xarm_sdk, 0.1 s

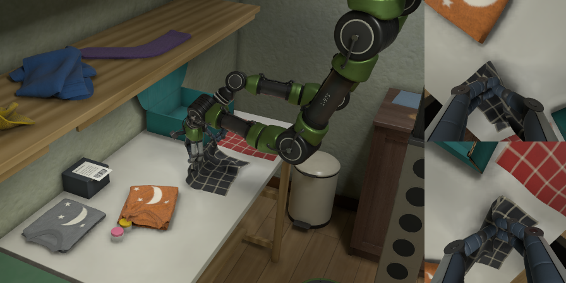R 616 -75 100, 0 0 -100, -78 -62 0, 0, tips 0 -7 142, 12 8 145, -12 9 145. L 613 102 99, 0 1 -100, 80 -60 -1, 0, tips 0 3 142, 12 -2 143, -12 -8 145. Base. Camera -133 1438 1040, 39 -78 -49, -89 -46 3
right.set_servo_cartesian([616.0, -75.4, 99.7, -179.9, 0.1, -51.4])
right.set_gripper_position(0)
right.move_thumb(0.0, -6.9, 141.8)
right.move_index(11.5, 8.1, 144.8)
right.move_middle(-11.5, 8.9, 144.9)
left.set_servo_cartesian([613.0, 102.1, 99.3, -179.6, -0.1, 53.3])
left.set_gripper_position(0)
left.move_thumb(0.0, 3.4, 141.6)
left.move_index(11.5, -1.7, 143.3)
left.move_middle(-11.5, -7.6, 145.1)
base.move(0.0, 0.0, 0.0)

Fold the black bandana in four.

right.set_servo_cartesian([641.0, -76.1, 78.5, -180.0, 0.2, -52.4])
right.move_thumb(0.0, 7.6, 134.4)
right.move_index(11.5, -4.3, 139.4)
right.move_middle(-11.5, -4.9, 138.9)
left.set_servo_cartesian([637.7, 102.4, 78.3, -179.6, -0.1, 54.3])
left.move_thumb(0.0, -10.3, 134.3)
left.move_index(11.5, 8.0, 138.3)
left.move_middle(-11.5, 7.5, 138.0)
base.move(0.0, 0.1, 0.0)
